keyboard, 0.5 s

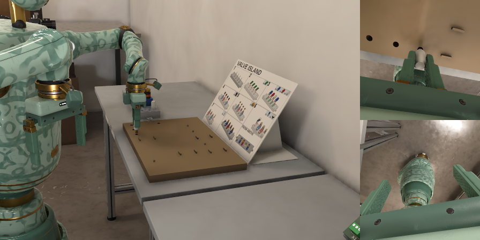R -250 339 734, 0 100 0, -56 0 -83, 110. L -146 476 1271, 0 100 -1, 31 0 -95, 18. Base. Camera 520, 1 34 94, 100 -3 0

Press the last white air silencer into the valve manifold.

L> a1 r46 w76 x18
